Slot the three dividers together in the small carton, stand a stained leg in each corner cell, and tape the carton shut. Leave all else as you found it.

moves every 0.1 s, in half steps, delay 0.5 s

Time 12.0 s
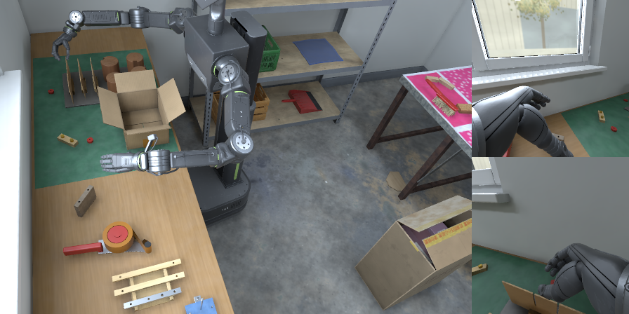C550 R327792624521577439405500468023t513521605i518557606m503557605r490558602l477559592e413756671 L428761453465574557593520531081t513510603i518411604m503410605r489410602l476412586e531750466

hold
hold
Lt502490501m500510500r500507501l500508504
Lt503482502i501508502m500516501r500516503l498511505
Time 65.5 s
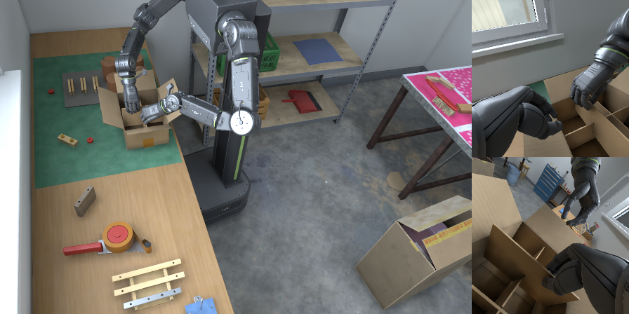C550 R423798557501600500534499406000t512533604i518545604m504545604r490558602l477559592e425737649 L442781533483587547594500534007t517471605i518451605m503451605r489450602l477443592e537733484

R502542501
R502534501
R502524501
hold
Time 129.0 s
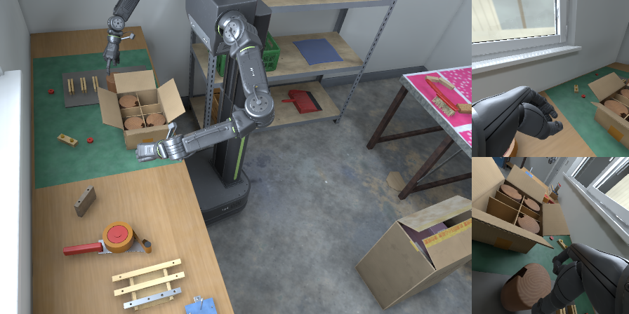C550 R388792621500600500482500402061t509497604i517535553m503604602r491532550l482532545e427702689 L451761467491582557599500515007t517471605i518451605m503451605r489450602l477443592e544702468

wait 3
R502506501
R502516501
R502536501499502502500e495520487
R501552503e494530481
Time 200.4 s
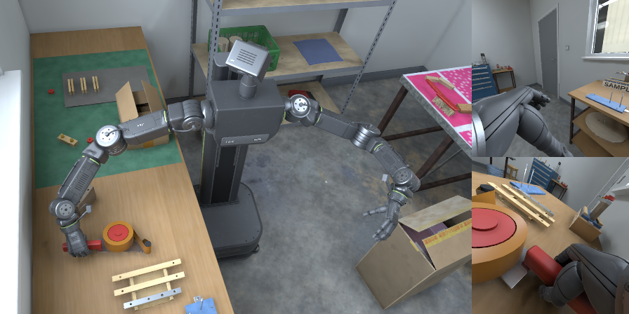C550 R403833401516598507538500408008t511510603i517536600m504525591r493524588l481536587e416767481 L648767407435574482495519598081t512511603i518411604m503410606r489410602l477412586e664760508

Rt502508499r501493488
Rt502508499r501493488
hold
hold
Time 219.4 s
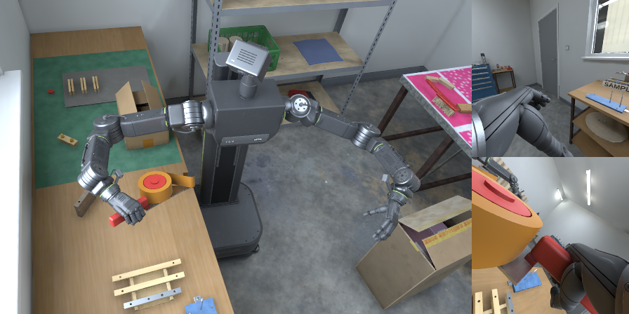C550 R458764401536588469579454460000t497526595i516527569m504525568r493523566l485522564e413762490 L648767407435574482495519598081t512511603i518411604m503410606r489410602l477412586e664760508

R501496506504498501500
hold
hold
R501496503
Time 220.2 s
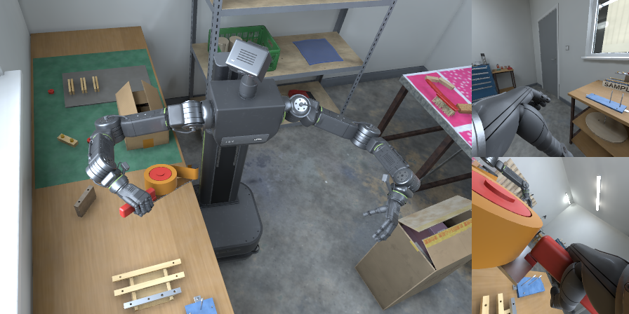C550 R461763404534589469582456464000t497526595i516527569m504525568r493523566l485522564e413763491 L648767407435574482495519598081t512511603i518411604m503410606r489410602l477412586e664760508

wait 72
R497494501500500500500 L490500500
R493490495494500501500 L476500496500502500500
R487484487486500500500 L452504489500504500500
R481480478477500499500e499496497 L425504482500506500500
R473474469467500499500e501500496 L398508476502508501500
R467470460461500500500e501500496 L375508470502512501500
R465468456457500499500e502502489 L362510468502512501500
R464468453454500500500e502502489 L356510466502512501500
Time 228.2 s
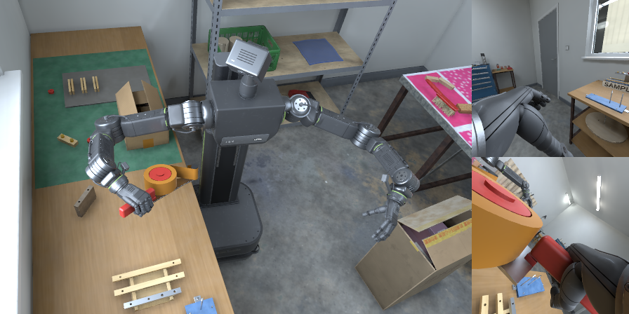C550 R460763403534588466582455466000t497526595i516527569m504525568r493523566l485522564e413763490 L645767406435574483496519598081t512511603i518411604m503410606r489410602l477412586e664760507

R466468455454500500500e503502485 L356510466502512501500
R468468454453500502500t498497502e504502483 L354510465502512501500
R468466454453500502500t498498501e505500479 L354510465502512501500
R470466452453502502500t499501500e505498479 L354510465502512501500
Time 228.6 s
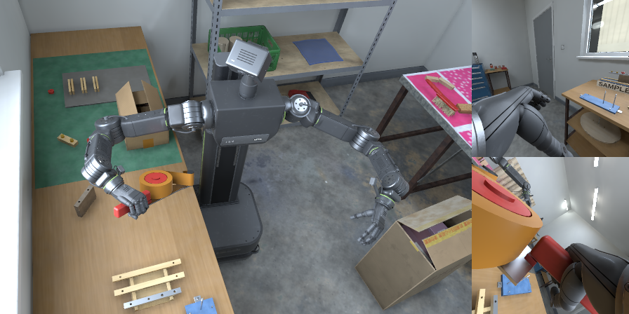C550 R455758396534579449582448476000t497526595i516527569m504525568r493523566l485522564e413763490 L627769401434574487501518598081t512511603i518411604m503410606r489410602l477412586e662762501

R471466454454502500500t500503498e508502471 L354510465502512501500
R474464453452502499500m500502496e512512465 L354510465502512501500
R474462453452500499500t500503498e518518456 L356510466502512501500
R477462453451500500500t501503498i501501496e524526444 L356510466502512501500
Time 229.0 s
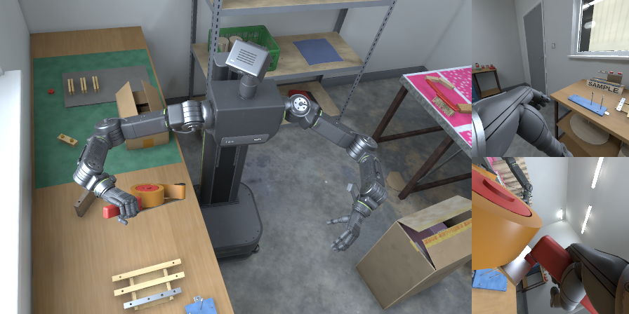C550 R450754388535565432583445489000t496524596i516527569m504525568r493523566l485522564e414764487 L607770396433574492507517598081t512511603i518411604m503410606r489410602l477412586e657764490

R478460451453500502500e532530439 L356510466502512501500
R480458452453500502500e541534426 L356510466502512501500
R482456451453500502500e549532417 L356510466500512500500
R486454454453500502500e556526412 L357510468500512500500
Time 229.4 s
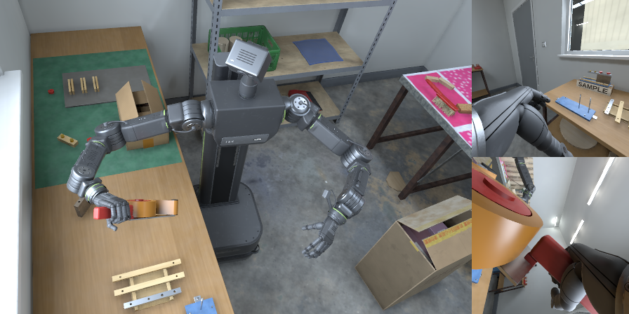C550 R445748379534541416583444506000t495526594i516527569m505525568r493523566l485522564e416766482 L581773390432573499514515598081t512511603i518411604m503410606r489410602l477412586e647766477

R491456457457500499500e553512420 L369508471500510500500
R493458464463502501500e545500431 L386508475502510501500
R495466475473502501500e533494448 L416506481
R499474484480502501500e522492464 L442502489500504500500
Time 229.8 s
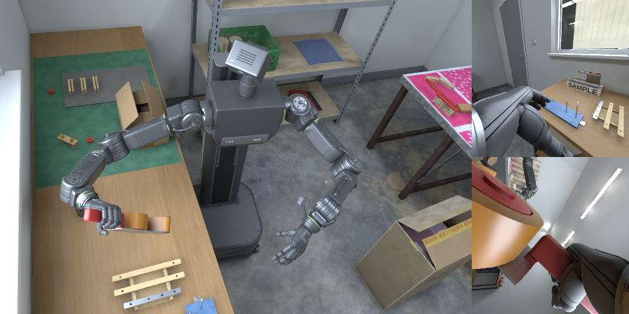C550 R441742370534518408583448521000t496528593i517527568m505526567r493523566l485522564e422771471 L558775384432573505521514597081t512511603i518411604m503410606r489410602l477412586e634766465

R500484493e513492477 L469500496
Re506494487
hold
R502494504 L501498503
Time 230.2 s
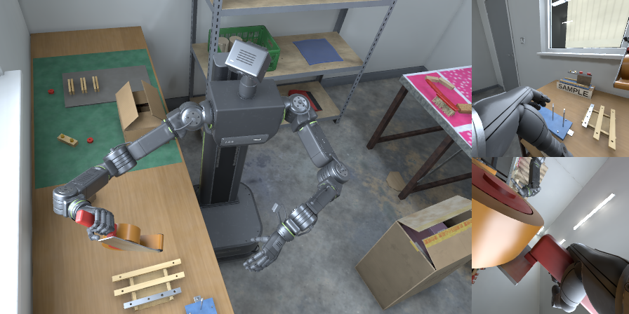C550 R439736364534499406583454531000t496528592i517527568m505526567r493523566l485522564e429773460 L540776379432573509526513596081t512511603i518411604m503410606r489410602l477412586e619765456

hold
hold
R502496504500500500500
hold
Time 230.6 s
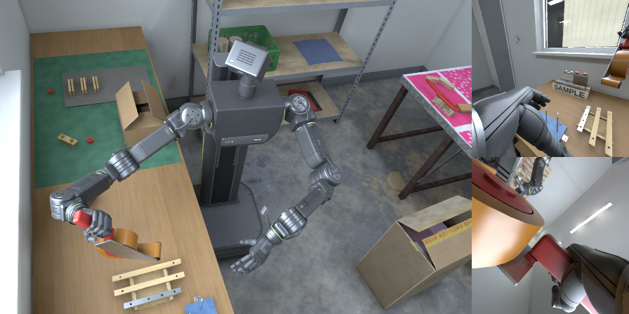C550 R439733362534492406584457533000t496528592i517527568m505526567r493523565l485522564e430772457 L534777378433573510528513595081t512511603i518411604m503410606r489410602l477412586e616765455

L504498505
hold
hold
hold
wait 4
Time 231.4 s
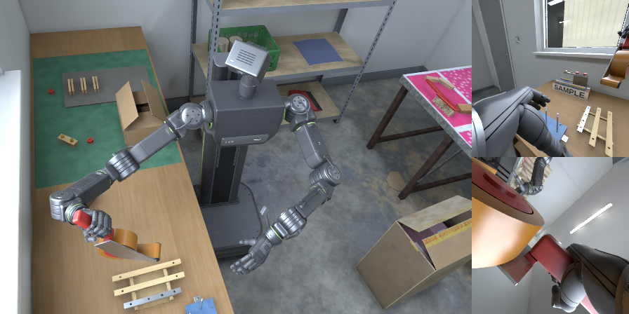C550 R438733362534492406584457534000t496528592i517527568m505526567r493523565l485522564e430772457 L534777378433573510527513595081t512511603i518411604m503410606r489410602l477412586e616765455

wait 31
B499501499
B496506495
B491515487
B484525478
R508490513500500500500 B478535470
B474543463
B471549458
B468553454
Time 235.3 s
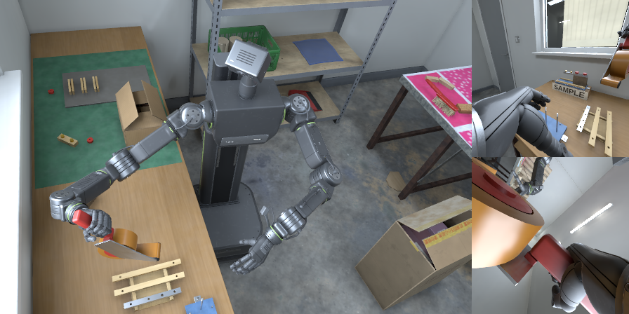C550 R437734365532492406584456532000t496528592i517527568m505526567r493523565l485522564e431772462 L533777380433573511529513595081t512511603i518411604m503410606r489410602l477412586e617765456

B467556452
B467557452
B468555453
L503498502 B470551456
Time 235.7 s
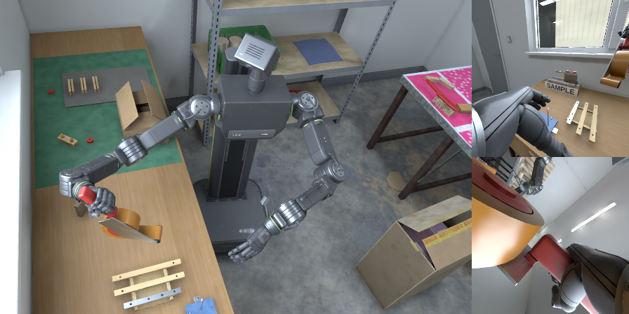C550 R436733392522492403587457523000t496528592i517527568m505526567r493523565l485522564e440772487 L533776396434573518539513591081t512511603i518411604m503410606r489410602l477412586e624765461

B473545461
B477538467
R500498500 B482529474
B487520483
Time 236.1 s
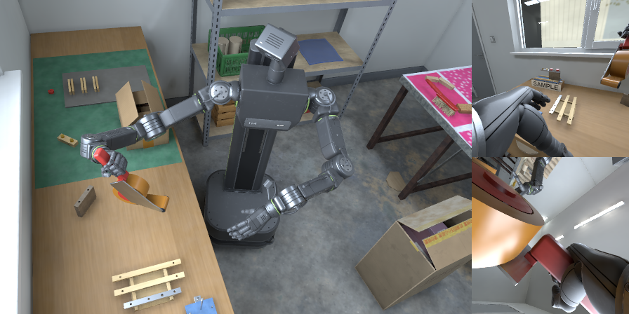C550 R438733426508492401590457511000t496528592i517527568m505526567r493523565l485522564e456772520 L535776416437573527552513585081t512511603i518411604m503410606r489410602l477412586e634765468

B494510492
B498502494
B500497489
B499495478
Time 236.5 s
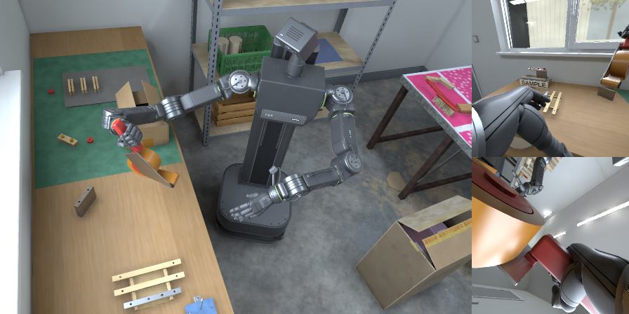C550 R443733450497492400590457501000t496528592i517527568m505526567r493523565l485522564e469772541 L538776430441573533560513579081t512511603i518411604m503410606r489410602l477412586e641765472

B499494467
B498493457
L505496503 B497491449
B496490441
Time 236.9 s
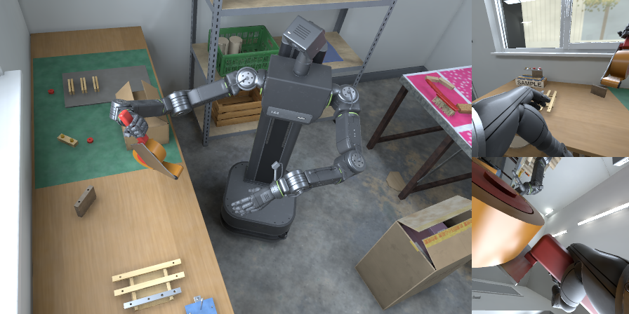C550 R443733454495492400590457499000t496528592i517527568m505526567r493523565l485522564e471772546 L538777432441573535562513578081t512511603i518411604m503410606r489410602l477412586e640765472

B497489434
B497488429
B496487425
B495486421
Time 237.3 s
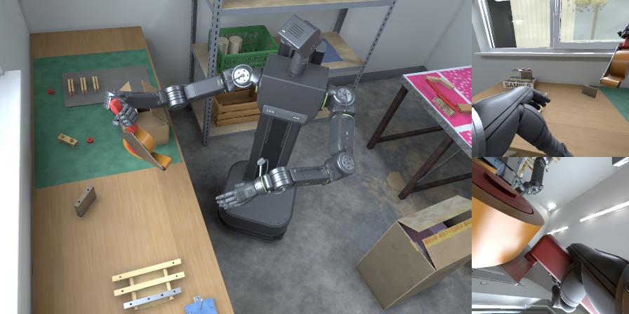C550 R428733472484492402590457490000t496528592i517527568m505526567r493523565l485522564e466772563 L520776441445573541570513570081t512511603i518411604m503410606r489410602l477412586e625765468

B495486420
B496486420
B496487422
B496487424
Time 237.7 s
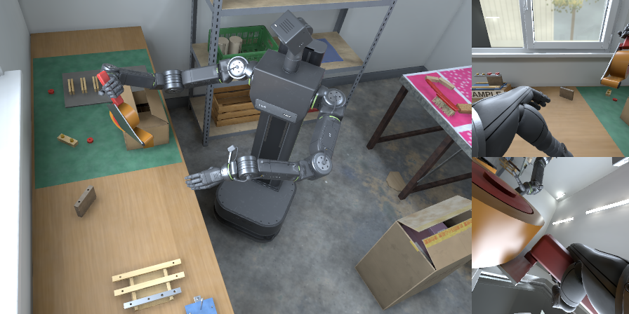C550 R406733510465492407586457472000t496528592i517527568m505526567r493523565l485522564e462772593 L490776461455573551583513555081t512511603i518411604m503410606r489410602l477412586e598765467

B496488429
B497489435
B497490442
B497491449
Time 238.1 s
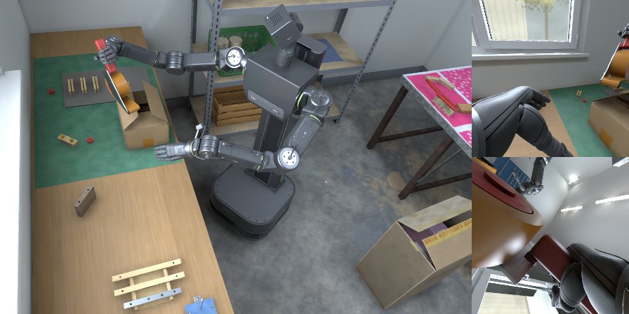C550 R391733567441492419575457450000t496528592i517527568m505526567r493523565l485522564e465772628 L458776497470573561594513531081t512511603i518411604m503410606r489410602l477412586e567765473

B498492458
B499494468
B499496478
B499499489
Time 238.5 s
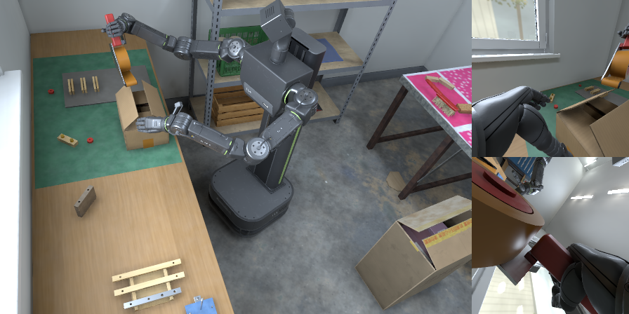C550 R389733611427492433564457436000t496528592i517527568m505526567r493523565l485522564e474772655 L441776528483573566598513512081t512511603i518411604m503410606r489410602l477412586e544765483

hold
hold
hold
hold
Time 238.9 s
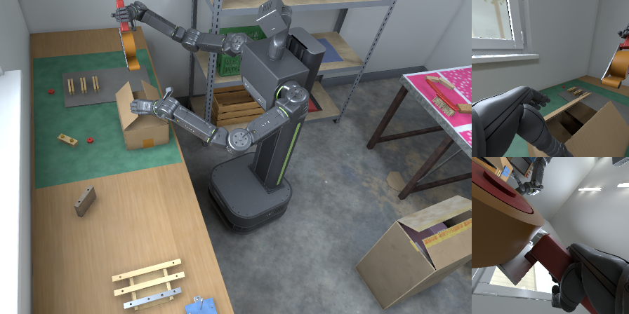C550 R391733632420492440557457430000t496528592i517527568m505526567r493523565l485522564e481772668 L436776545489573567599513502081t512511603i518411604m503410606r489410602l477412586e532765490

hold
hold
hold
hold
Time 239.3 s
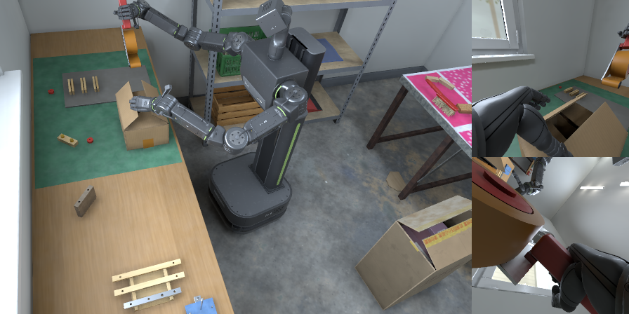C550 R392733633420492441556457430000t496528592i517527568m505526567r493523565l485522564e481772669 L435776546490573567599513501081t512511603i518411604m503410606r489410602l477412586e532765490

hold
hold
hold
hold
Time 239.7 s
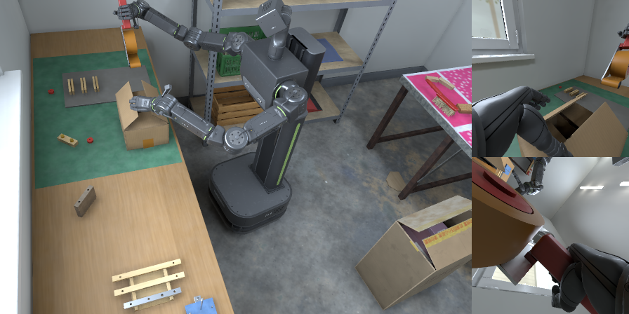C550 R392733634420492441556457430000t496528592i517527568m505526567r493523565l485522564e481772669 L435776546490573567599513501081t512511603i518411604m503410606r489410602l477412586e532765490

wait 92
R504502498 L503504499
R504512498498500499500 L504514498
R502530497496500499500 L502532497
R501548496 L503548495
R497572493493500500500 L502564494500498500500
R497590493491500499500 L503574492
R497606491e510546475 L501576491
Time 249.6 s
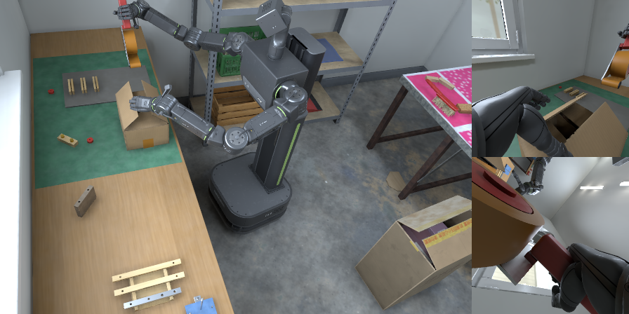C550 R392734634420492441556457430000t496528592i517527568m505526567r493523565l485522564e481773669 L435777546490573567599513501081t512511603i518411604m503410606r489410602l477412586e532765490

R501614488496500499500e511544476 L502572494
R503616488e510540478 L503562495
R506612487e510536478 L502550497
R507598483498500499500e509532477 L504542498t497499501r499502501
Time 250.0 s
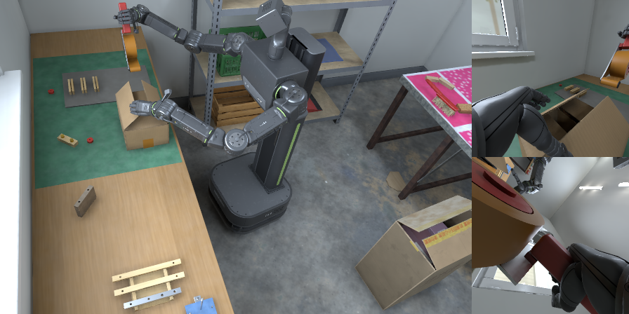C550 R391742633420490441557455431000t496528592i517527568m505526567r493523565l485522564e482778666 L435785546490573567599513501081t512511603i518411604m503410606r489410602l477412586e533770491

R509578480495500497500 L503532499r498502501
R509546477490500493500 L503524499t495499500r497503501
R511518474484500491500
R511500474481500492500 Lt494500500
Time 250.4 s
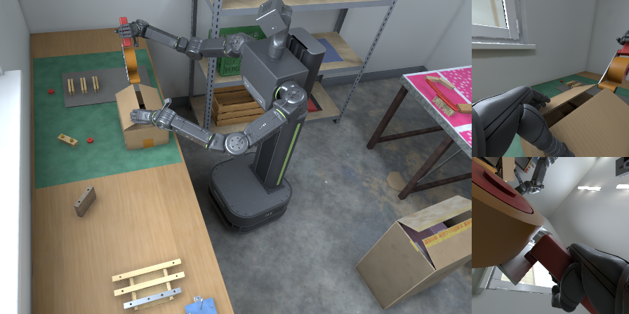C550 R391760632420488441557453432000t496528592i517527568m505526567r493523565l485522564e484785663 L435795545489573567599513502081t515511603i518411604m503410606r491408602l477412586e534775493

R510492475480500491500 Lt493500500r496502501
R509492480483500493500t498495504
R508494481486500493500t499495504 Lt493500500r495502501
R506494487t501497504i501501496 Lt492500500
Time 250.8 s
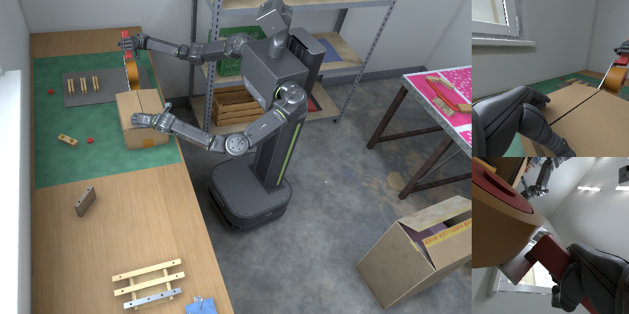C550 R392772629420487442556450434000t496528592i517527568m505526567r493523565l485522564e486790659 L435799544489573567599513502081t516510604i518411604m503410606r492409602l477412586e534776493

Rt503503502m500502496 Lr495502501
Rt505511499 Lr494502501
Rt503513498 Lt492499500
Lt492499500
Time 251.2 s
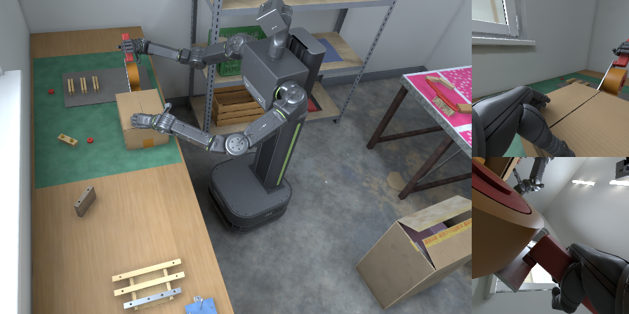C550 R393772626419484443555443439000t493520595i517527568m505526567r493523565l485523564e488794658 L435799545489573567599513502081t515511603i518411604m503410606r492410602l477412586e534776493

L503510499t492499500r494502500
hold
R503494492 Lt491499499
R503488492 L504510498
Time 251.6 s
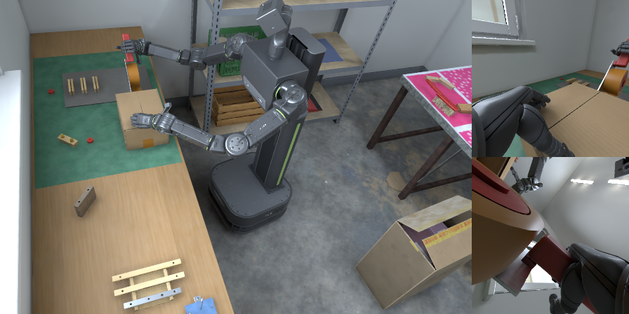C550 R394772626419484443555443439000t494520596i518527568m505527567r493523566l485523565e488794658 L435799545489573567599513502081t514511603i518411604m503410606r491410602l477412586e534776493

R502482489 Lr494502501
R502470489493502495500
R503458488495502497500
R503450488 Lt491498499
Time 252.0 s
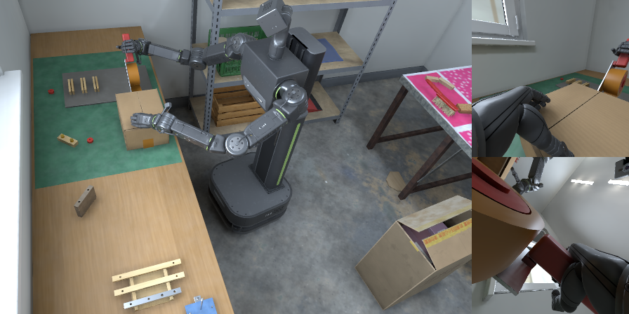C550 R394772625419484443555443439000t493523594i518527567m505527567r493523566l485523565e488794658 L435799545489573567599513502081t514511603i518411604m503410606r490410602l477412586e534776494

R505446486497502498500
R507448483501502498500 Lt490498499
R510450475507500500500 Lt489497500
R512452465517500504500 Lr494503501
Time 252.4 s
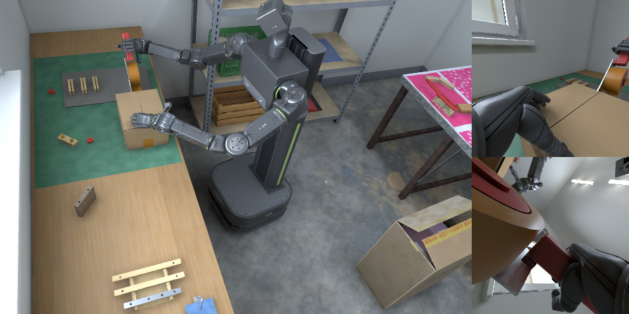C550 R394769625419485443555444438000t494524594i518527567m505527567r494523566l485523565e488794658 L435799545489573567599513502081t513511603i518411604m503410606r490410602l477412586e534776493

R515452457524502507500 Lt489496499
R518454449529502510500 Lt490496499
R520456446534502511500
R521458441535500512500
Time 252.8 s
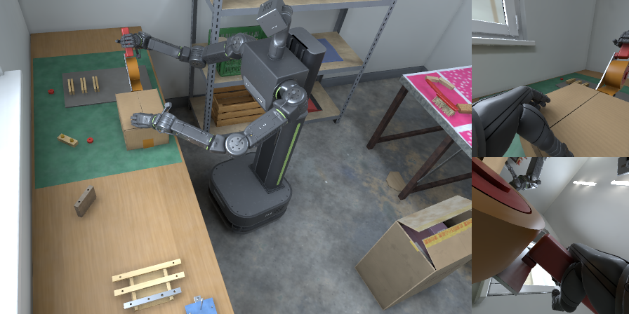C550 R394761623420486442556448436000t494524594i518527567m505527567r494523566l485523565e488792660 L435799545489573567599513502081t513511603i518411604m503410606r490410602l477412586e534776493

R523460438538500512500 Lt492496500
R526462430540500513500t499496502e489458524 Lt494497500r494504502
R530462421540500513500t501498501e487454523 Lt495497500
R532466418540500513500t502501499e485452519 Lt496497500r494504502
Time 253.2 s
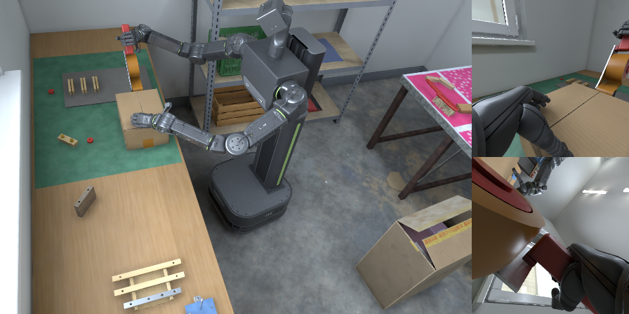C550 R397754615420492440559466427000t495526595i518528567m505527567r494523565l485523565e487788663 L435799545489573567599513502081t513510603i518411604m503410606r489409602l477412586e534776494

R532468418537500513500t502503499i501501496m500502496e480452511 Lt495497500r494504501
R530476421535500512500t500503499 Lt499498500
R529484426532500510500t500504498 Lt496497500
R526488433530500509500 L502510497501498498500t500497500
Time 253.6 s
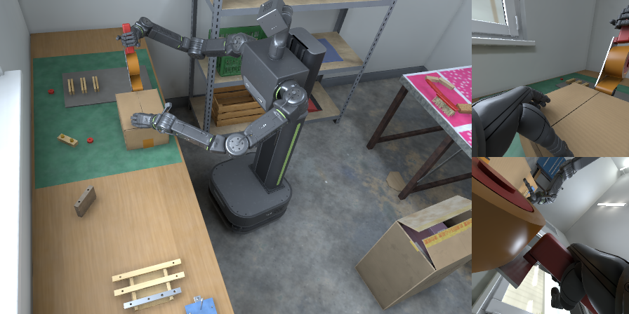C550 R400749606421498439560484422000t495523596i518528567m505527567r494523565l485523564e485782667 L435799545489573567599514502081t514510603i518411604m503410606r490409602l477412586e534777494

R524490441526500508500 Lt495497500r493504501
R518492456520500506500 Lt495496500r493505501
R514496469514500505500
hold
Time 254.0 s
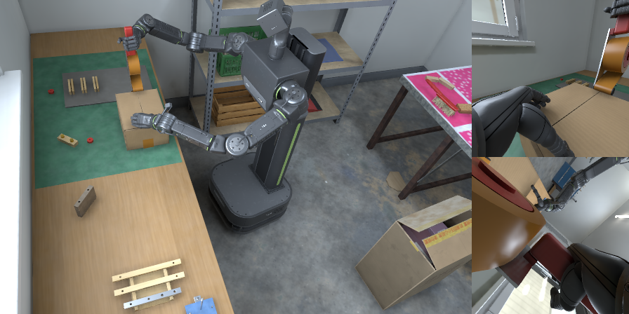C550 R405745592420505440560505421000t496526594i519528567m505528567r494523565l485523564e482776668 L435799545489573567599514501081t515510603i518411604m503410606r490409602l477412586e534777494

hold
R503498495
hold
R502498497504500498500
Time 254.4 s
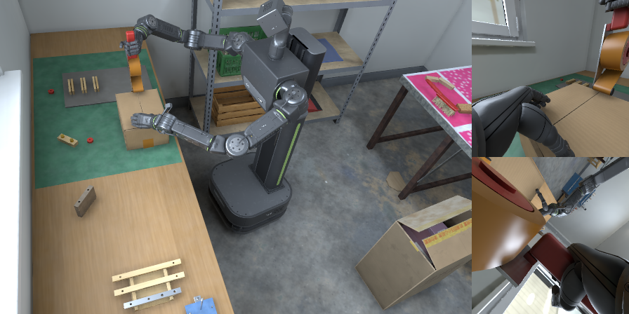C550 R408745585420507440560515421000t496528593i519528567m505528567r494523565l485523564e480772666 L435799545488573567599514502081t515510602i518411604m503410606r490409602l477412586e535777493

R501498498 Lr493506502
R501498498504500501500
hold
Lr492506501
hold
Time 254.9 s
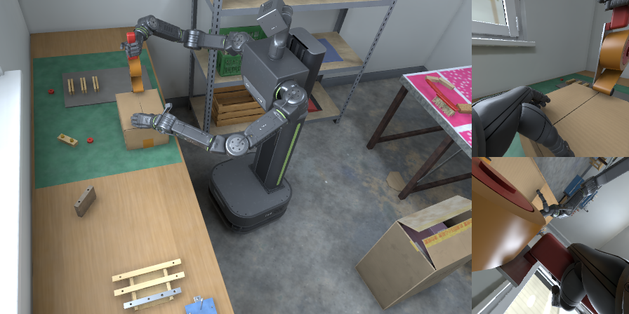C550 R408745584420508441560516422000t496528593i519528567m505528567r494523565l485523564e479772666 L435799545488573567599514502081t515510602i518411604m503410606r490409602l477412586e535777493

hold
Lr492507502
hold
hold
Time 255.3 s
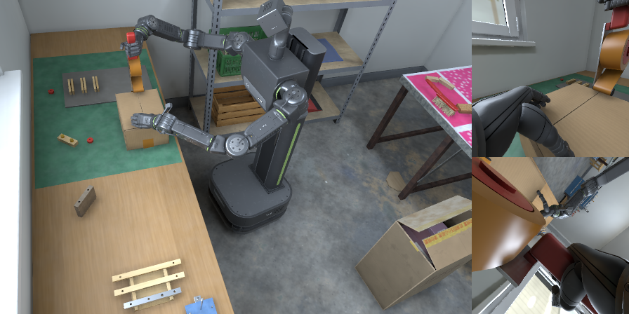C550 R408745584420508441560517422000t496528593i519528567m505528567r494523565l485523564e479772666 L435799545488573567599515502081t515510602i518411604m503410606r490409602l477412586e535777493

Lr493507502
hold
hold
hold
hold
hold
Lr493508502
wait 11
Lr493509502
hold
hold
hold
hold
hold
hold
hold
R503498495
R503500492504498501500 Lr493509503
R505502486506498502500
R507504483508498503500
R506504480508498503500 Lr493509502
R508506478508496503500
R508506478508496503500
